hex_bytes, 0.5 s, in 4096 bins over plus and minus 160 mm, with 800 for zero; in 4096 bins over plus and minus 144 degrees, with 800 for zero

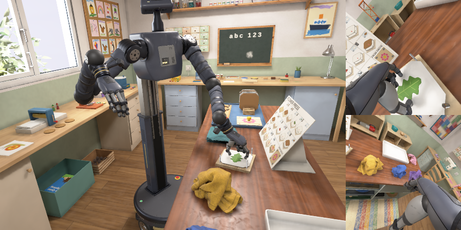R -229 259 814, 0 100 0, 68 0 -73, 96, tips 15 -12 123, 21 106 124, 4 106 125, -13 107 122, -28 104 102. L 308 594 988, 2 100 5, -88 -1 48, 43, tips 15 -8 118, 15 -88 121, 6 -44 74, -10 -40 65, -22 -40 57. Base. Camera 629, -2 34 94, 100 5 0

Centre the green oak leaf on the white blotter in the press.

80E80A7FC8008008000008008008008008008008008008008008008008008008007E27FA5767FF8018008BE80280D80B7FD8137F280080080080180480C80080180F800800800
